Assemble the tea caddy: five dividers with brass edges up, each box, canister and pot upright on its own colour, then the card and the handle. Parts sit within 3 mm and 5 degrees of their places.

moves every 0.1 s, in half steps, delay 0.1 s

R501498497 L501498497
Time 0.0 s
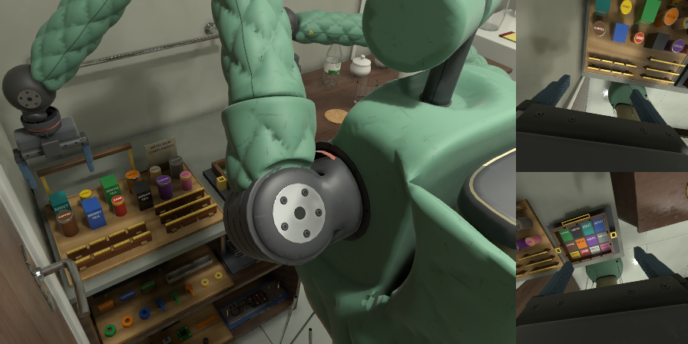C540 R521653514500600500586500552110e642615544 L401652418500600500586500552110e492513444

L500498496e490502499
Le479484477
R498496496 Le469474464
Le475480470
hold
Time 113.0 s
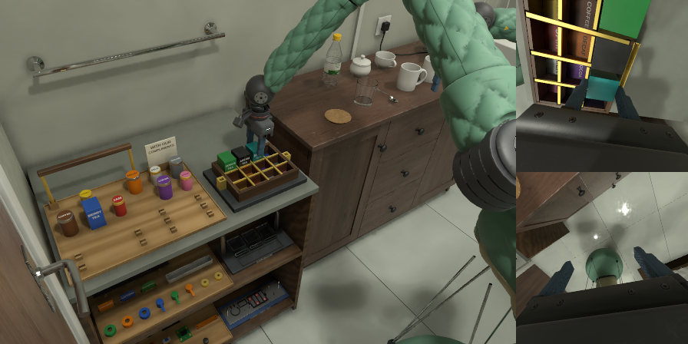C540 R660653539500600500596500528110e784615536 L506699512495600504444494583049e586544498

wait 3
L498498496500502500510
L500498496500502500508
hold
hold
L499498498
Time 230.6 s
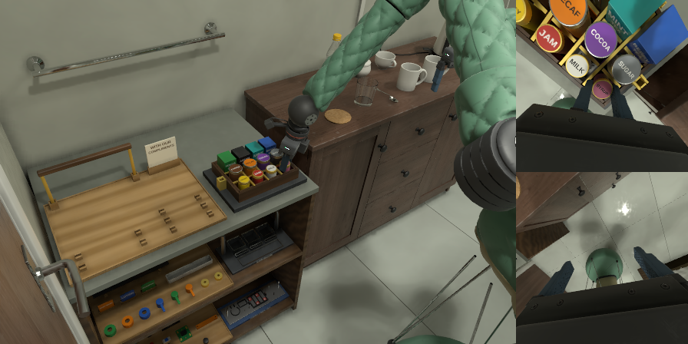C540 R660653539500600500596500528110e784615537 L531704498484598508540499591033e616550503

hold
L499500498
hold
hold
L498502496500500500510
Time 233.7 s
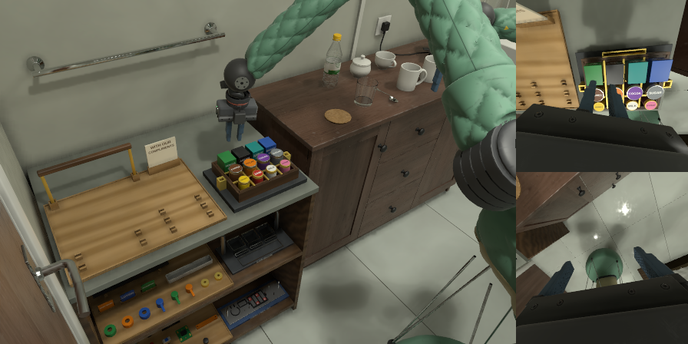C540 R660653539500600500596500528110e784615536 L487682501491600504598508520022e585543497

L436496500497538499500e463554516
L436498500496538497500e460554515
L437498502495538498500e449540503
L436498500497540499500e440530494
L436498500497540499500e438530490
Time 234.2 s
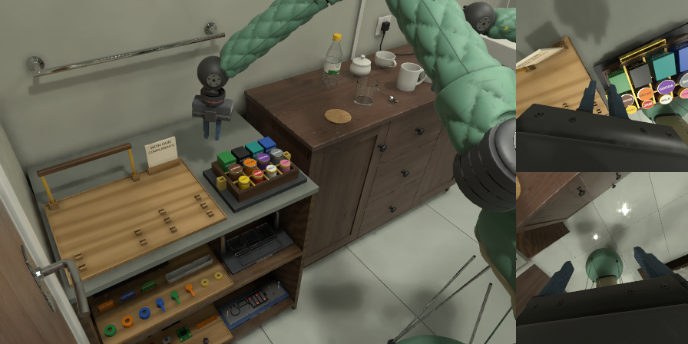C540 R659653539500600500596500528110e784615536 L472682502494600503599506489022e576549497

L436498500497538499500
L437498502497538499500
L439498501497538499500
L437496502497540499500
L439496501498540496500
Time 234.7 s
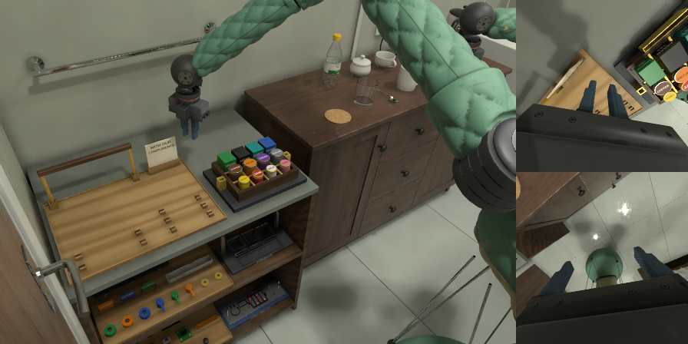C540 R659653539500600500596500528110e784615536 L455682503496600502589504454022e560553493

L437496502498540496500
L439498501499538498500
L441496500499538498500e440536478
L450498500499532498500e446536479
L459500500500526500500
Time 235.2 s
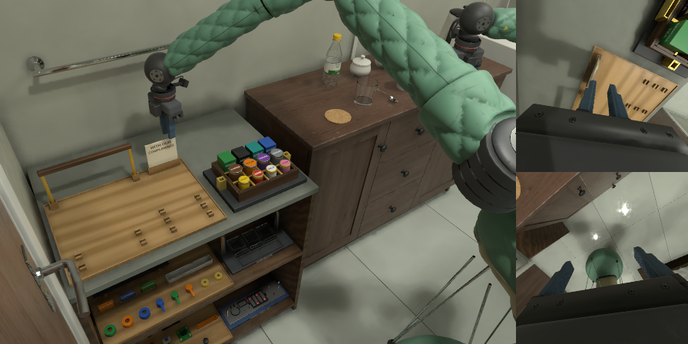C540 R659653539500600500596500528110e784615536 L439682504499600500567501426022e545558487

L473506501500518500500e472546499
L488508499500510500500e487546509
L498506501e495538512
Le496528509
hold
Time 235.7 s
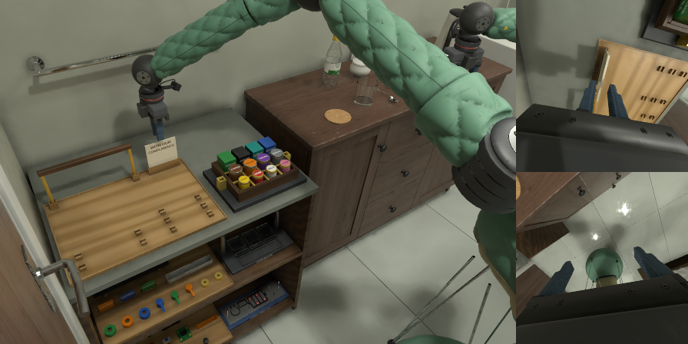C540 R659653539500600500596500528110e784615536 L432685505500600500556500417022e539564486

hold
hold
hold
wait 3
L506494499
L507492501
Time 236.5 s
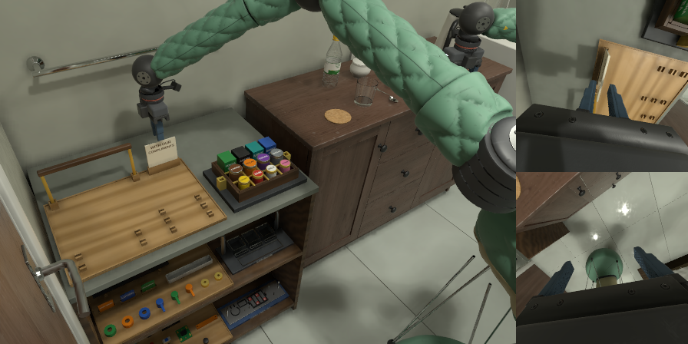C540 R659653539500600500596500528110e784615536 L432685505500600500556500417022e539564486

hold
hold
hold
L504510498
L504526500
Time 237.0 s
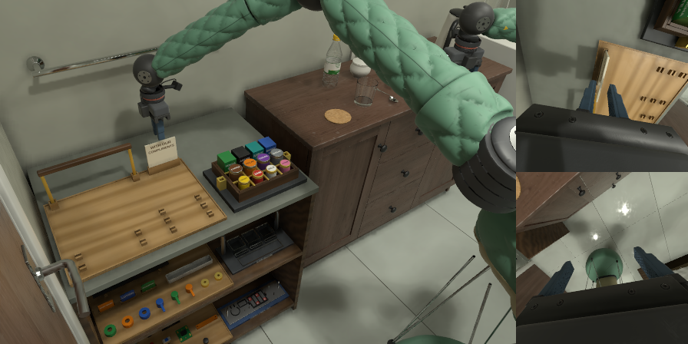C540 R659653539500600500596500528110e784615536 L433685505500600500556500417022e540564486

L504540500e496560518
L503544501e502572524
L504538498500502500500e500566521
L502524499
L501508497
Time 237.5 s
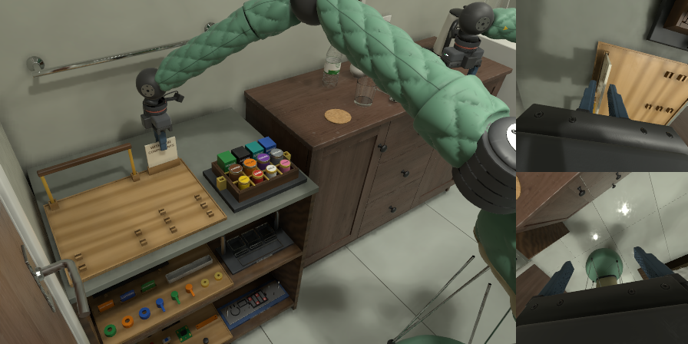C540 R659653539500600500596500528110e784615536 L433695505500600500555500417022e540572489

hold
hold
L504496498500500500478
hold
L502496499
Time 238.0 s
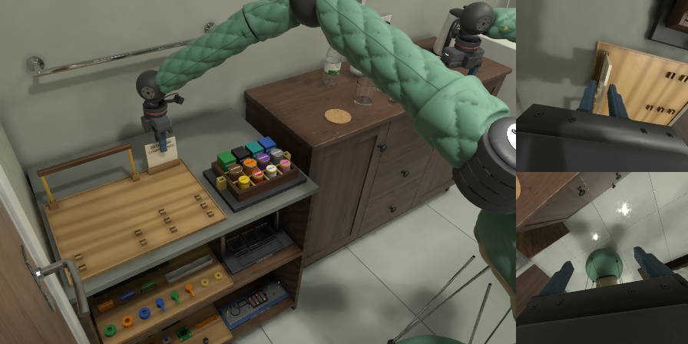C540 R659653539500600500596500528110e784615536 L433696505500600500555500417022e540574489

hold
hold
hold
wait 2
L502482499
L502464499
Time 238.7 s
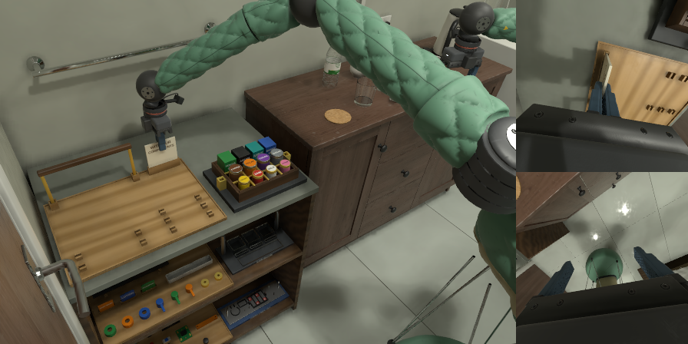C540 R659653539500600500596500528110e784615536 L433696505500600500555500417003e540574489

L504436500
L512414501
L535406506
L563418511e557450517
L590440519e574452524
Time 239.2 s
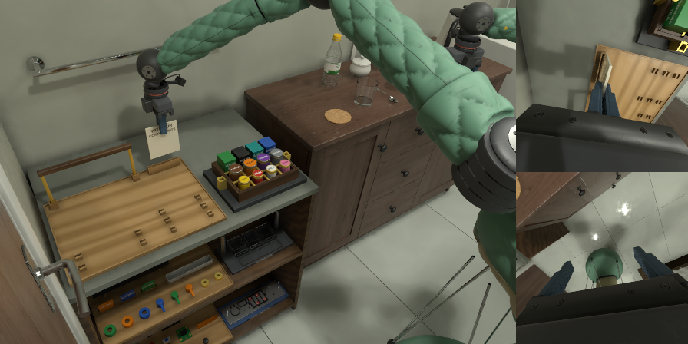C540 R659653539500600500596500528110e784615536 L437679506500600500555500417003e545563490

L605462523
L614480525
L615488524500498500500
L617496523e589486529
L615496524e586486524
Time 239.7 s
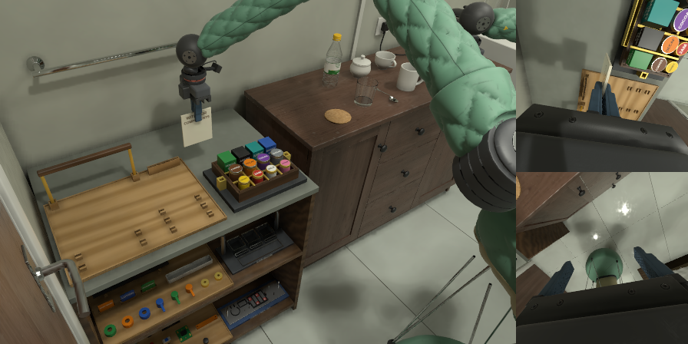C540 R659653539500600500596500528110e784615537 L465672512499600500556500417003e569549495

L614502525e583494523
L610512522
L588530516
L563542511
L532540505
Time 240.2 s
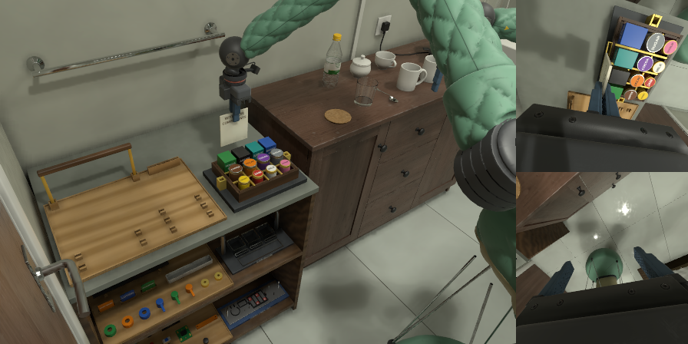C540 R660653539500600500596500528110e784615537 L493677517499600500556500417003e592545500

L513528502501500497500
L502514499
hold
hold
hold
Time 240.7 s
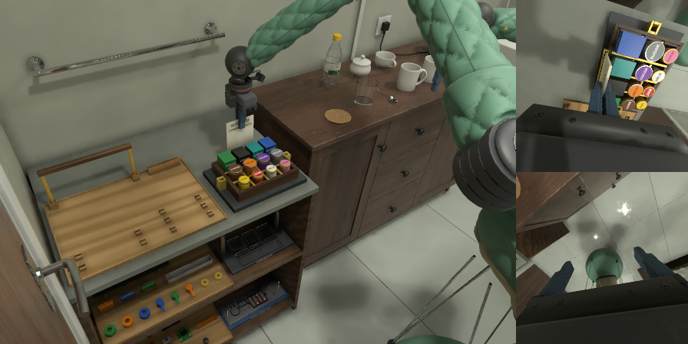C540 R659653539500600500596500528110e784615536 L495682518501600500556500417003e592547500

hold
hold
hold
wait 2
L497500495
L495500496
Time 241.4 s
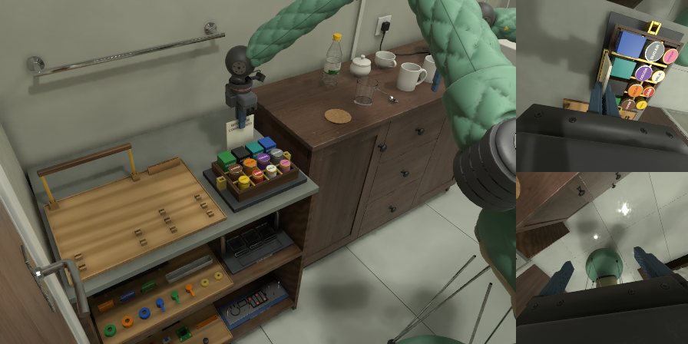C540 R660653539500600500596500528110e784615536 L495682518500600500556500417003e592547500

hold
hold
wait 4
L502504499
L504510500
L504516500498500501500
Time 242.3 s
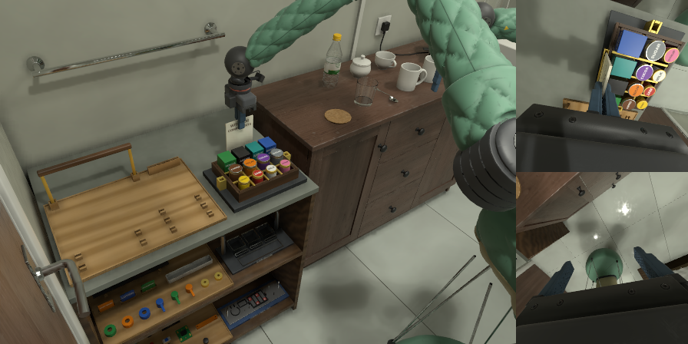C540 R660653539500600500596500528110e784615536 L494682518500600500556500417003e592548501

L502520499
L499524498
L498528496e481528508
L498530496e481528508
L500528496e485532510
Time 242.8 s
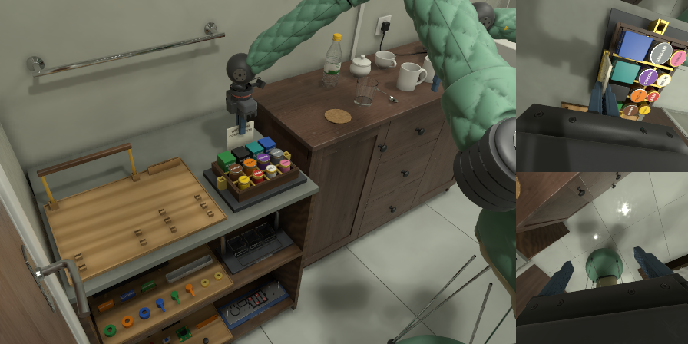C540 R660653539500600500596500528110e784615536 L495689518500600499556499417003e590552502

L501522497e491532512
L499514498e494528510
L499506498e495522507
Le497520506
hold
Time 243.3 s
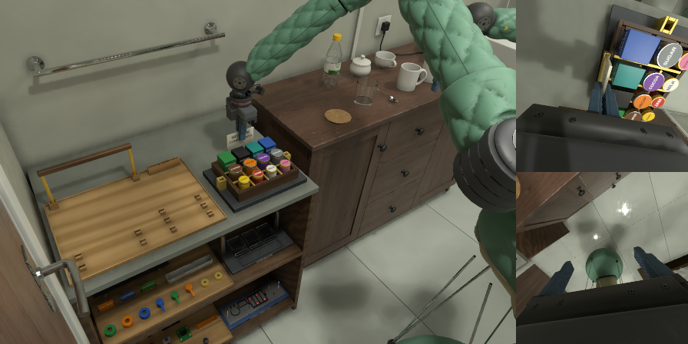C540 R660653539500600500596500528110e784615536 L495693518500600499556499417003e588554502

hold
hold
L499498498500500500500
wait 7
L499498498500500500511
hold
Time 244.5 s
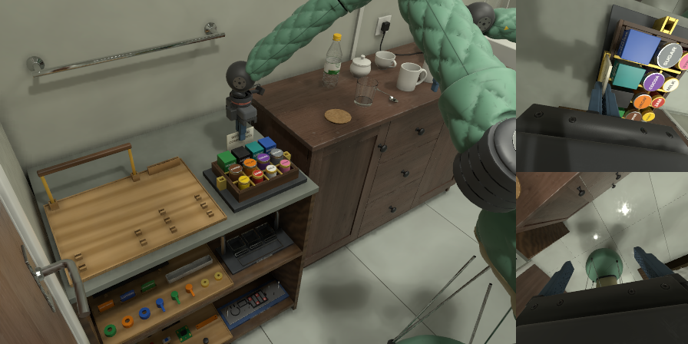C540 R660653539500600500596500528110e784615537 L495693518500600499556499417003e588554502

hold
hold
hold
hold
L500486496
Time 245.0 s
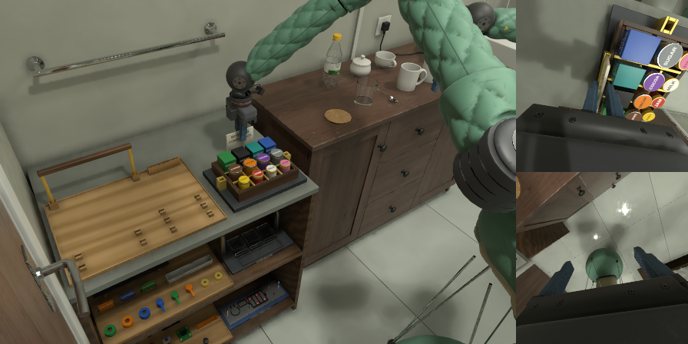C540 R660653539500600500596500528110e784615537 L495693518500600499556499417014e588554503

L500470496
L493442495
L481422490
L456418478
L429430466501500502520e455486484
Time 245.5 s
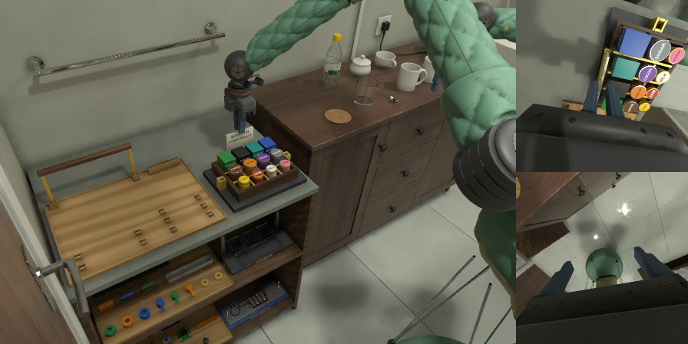C540 R660653539500600500596500528110e784615537 L492681517500600499556499417014e590547500

L407450459
L396466454
L396484454
L392490452e405530481
L392494452
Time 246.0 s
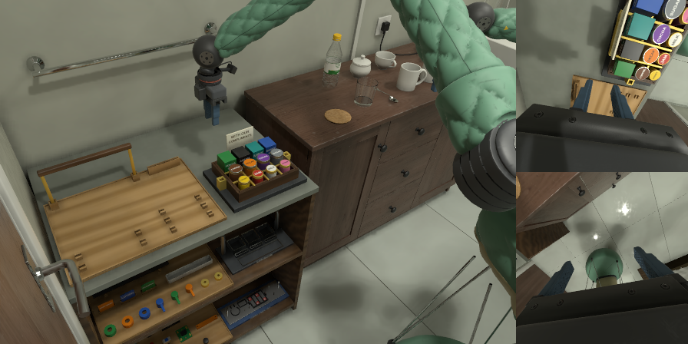C540 R659653539500600500596500528110e784615536 L471671508500600500556500417034e575545495

L394496451
L395496452
L397498453
L394498451e404548466
L394498451
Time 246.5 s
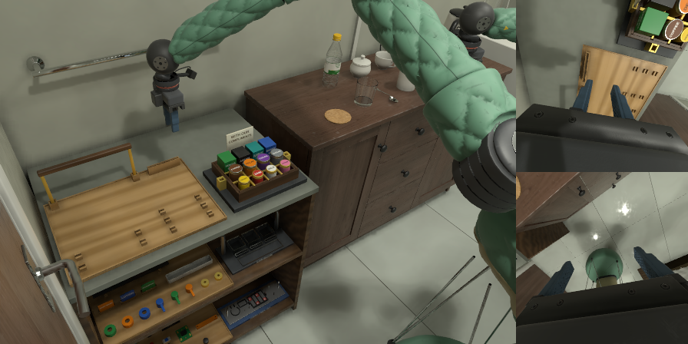C540 R659653539500600500596500528110e784615537 L439671496500600500556500417034e547553486

L397496453
L397496453
L398494455
L397496453
L398496455e409568440
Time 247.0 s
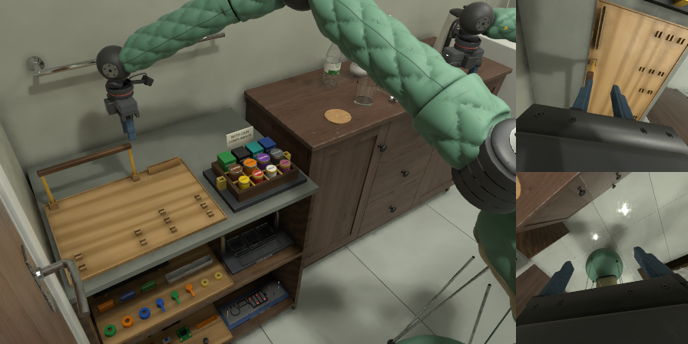C540 R659653539500600500596500528110e784615536 L414671485500600499556499417034e529562477

L399496452
L414496458
L429500466
L456504481
L480508488
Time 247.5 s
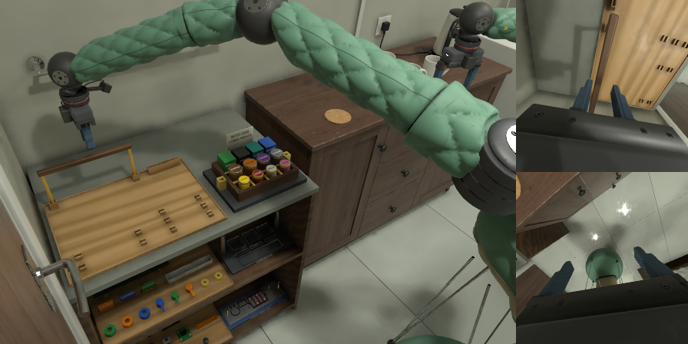C540 R659653539500600500596500528110e784615536 L389672475500600500556500417034e509576462

L496504497
hold
hold
L504496498502500499500
hold
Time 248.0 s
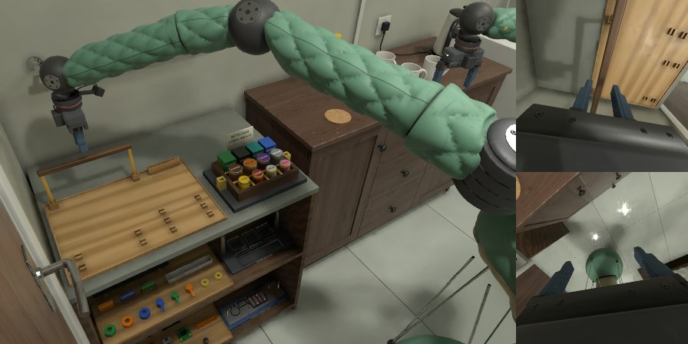C540 R659653539500600500596500528110e784615536 L386673474500600500556500417034e506579459

hold
hold
hold
hold
L507494501
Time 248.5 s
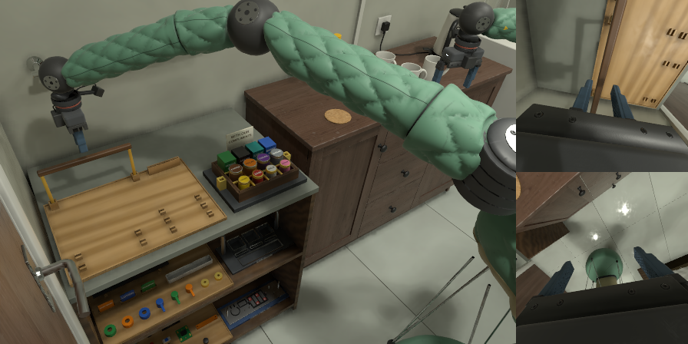C540 R659653539500600500596500528110e784615536 L386674474500600500556500417034e506579459

L507494501
hold
L504494498
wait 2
L504504498
L504514498
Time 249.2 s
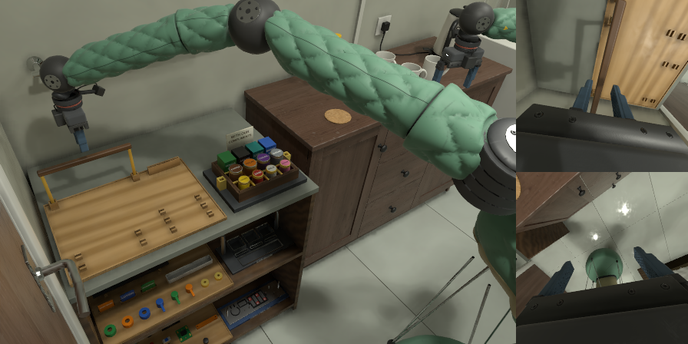C540 R659653539500600500596500528110e784615536 L387673475500600500556500417034e507578460

L501530497498502501500
L501544497
L501550497
L504544498
L504532498
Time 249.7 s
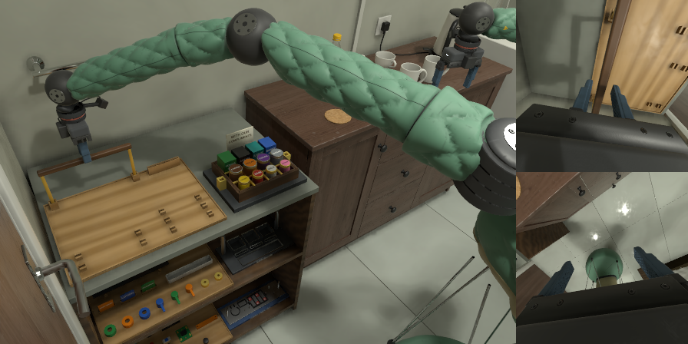C540 R659653539500600500596500528110e784615536 L386684474500600499555500417034e506585460

L504520498
L504506498
L504500498
hold
L504496498500500500466
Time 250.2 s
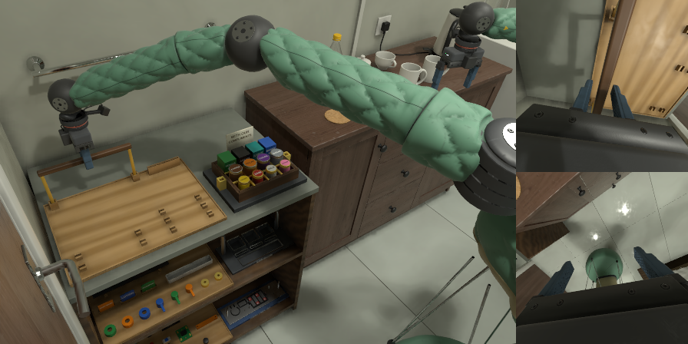C540 R659653539500600500596500528110e784615536 L386689474500600500555500417034e505589460

hold
hold
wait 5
L503494496
hold
hold
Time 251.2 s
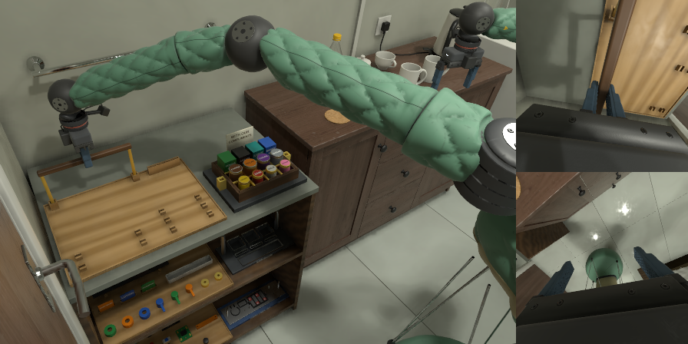C540 R659653539500600500596500528110e784615536 L386689474500600499555500417016e505589460

hold
L502482499
L502466499
L504438498e499482494
L506416499
L522400502
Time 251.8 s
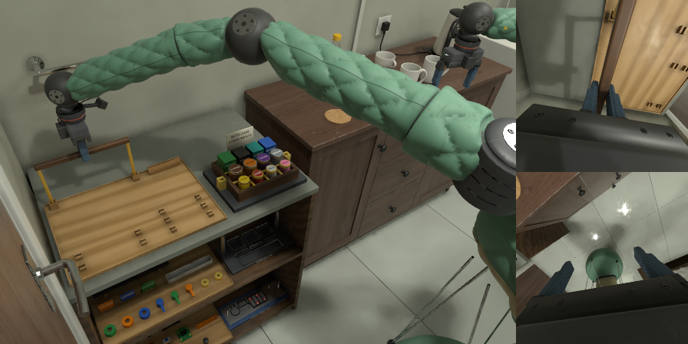C540 R659653539500600500596500528110e785615536 L386679474500600500555500417016e506581460

L543400508
L570416517
L593438520
L604462523e575444555
L608474523e578448551
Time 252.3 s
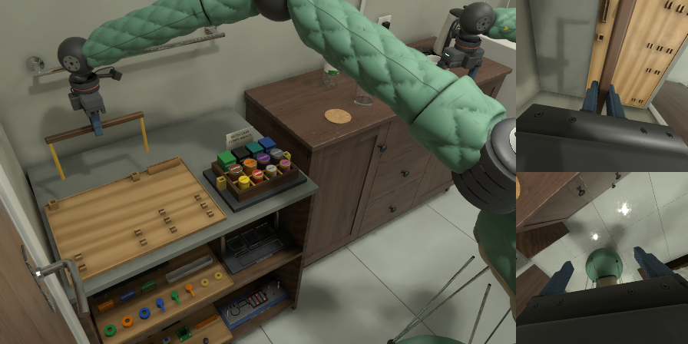C540 R659653539500600500596500528110e785615536 L402661477499600500555500417016e519563468

L610486522
L613492523
L613494523
L613496523
L614496525e580474539
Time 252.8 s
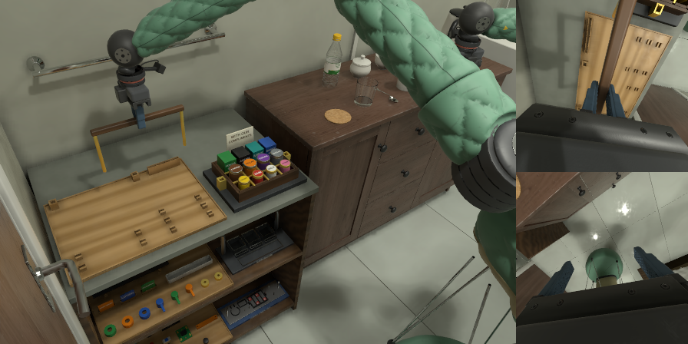C540 R659653539500600500596500528110e784615536 L433659484499600500555500417016e546545481

L613496523
L613496523
L615496524
L611496524e584484529
L611496524e584482525
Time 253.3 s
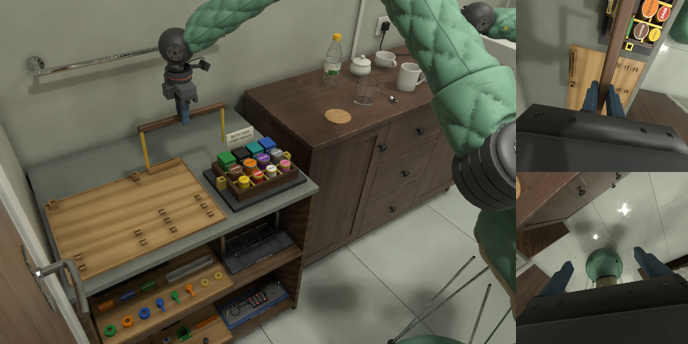C540 R659653539500600500596500528110e784615537 L459659489499600500555500417016e565538487

L610496522502498499500
L610496522
L613502523
L608510523e585504522
L605522523e575510521
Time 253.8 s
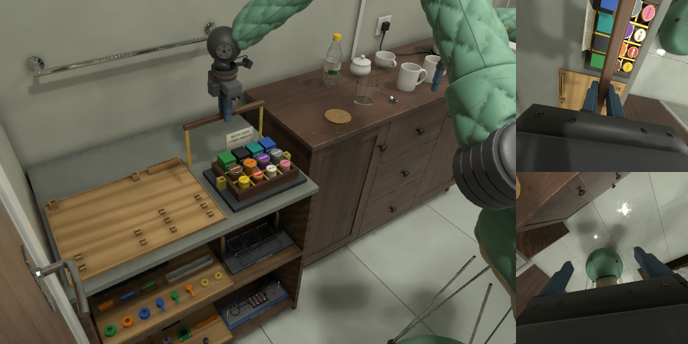C540 R660653539500600500596500528110e784615537 L488660495499600500556501417015e588531490

L595536519e564518522
L573550513e540530524
L545554507e512534523
L520544503e495532521
L506528499e491526516
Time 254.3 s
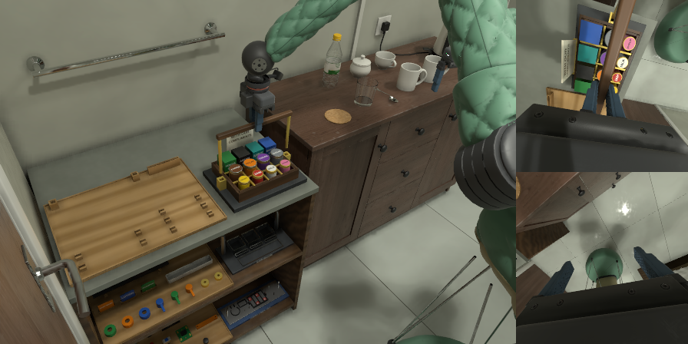C540 R660653539500600500596500528110e784615537 L507672499500600500556500417015e602533494

L501512497
hold
hold
hold
hold
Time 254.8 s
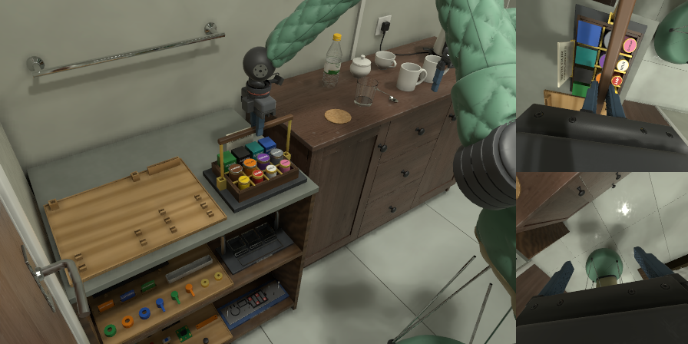C540 R660653539500600500596500528110e784615536 L508674499500600500556500417015e601534494

hold
L496500497
L494502497
hold
hold
hold
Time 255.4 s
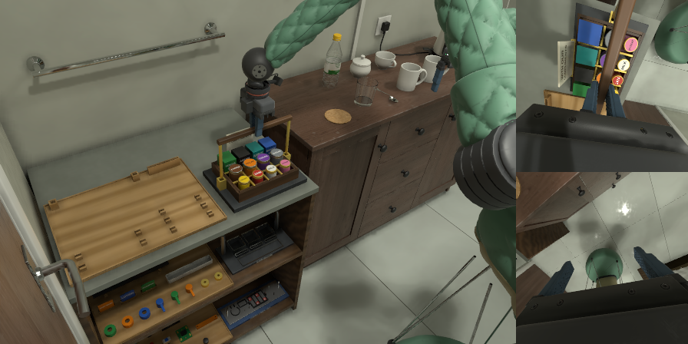C540 R660653539500600500596500528110e784615537 L507674499500600500556500417015e601534494

hold
L498498496
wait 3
L501502497
L501510497
L500516496
L498518496
